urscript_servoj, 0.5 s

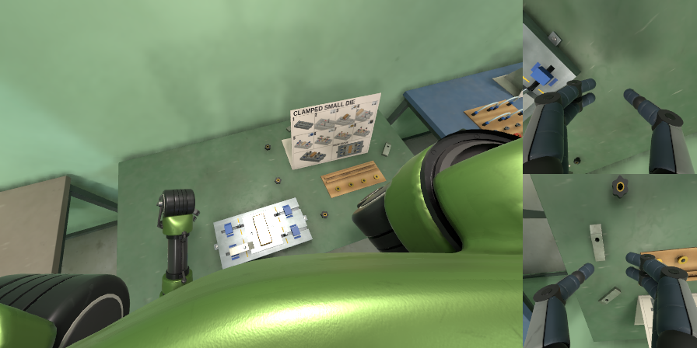R joints 70 26 81 -12 -70 -162, 264 -796 134, 0 1 -100, -4 100 1, 44, tips 0 -31 145, 12 31 146, -12 30 147. L joints -15 -22 137 -35 -95 -125, 339 214 139, -1 -1 -100, 65 76 -1, 40, tips 0 29 146, 12 -28 147, -12 -28 147. Torso joints 731. Base. Camera 91 -18 856, 42 -11 -90, -25 -97 0
servoj([1.2275, 0.4563, 1.4180, -0.2028, -1.2173, -2.8329]) # right
rq_move(165) # right
set_thumb([0.000, -0.031, 0.145]) # right
set_index([0.012, 0.031, 0.146]) # right
set_middle([-0.012, 0.030, 0.147]) # right
servoj([-0.2595, -0.3832, 2.3949, -0.6102, -1.6521, -2.1810]) # left
rq_move(175) # left
set_thumb([0.000, 0.029, 0.146]) # left
set_index([0.012, -0.028, 0.147]) # left
set_middle([-0.012, -0.028, 0.147]) # left
set_torso([0.731])
set_base([0.000, 0.000, 0.0000])

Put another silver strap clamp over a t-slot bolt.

servoj([1.2503, 0.5139, 1.1221, -0.2152, -0.9666, -2.8005]) # right
rq_move(164) # right
servoj([-0.2546, -0.3946, 2.3701, -0.6139, -1.6219, -2.1640]) # left
set_index([0.012, -0.028, 0.146]) # left
set_base([0.000, 0.000, 0.0002])
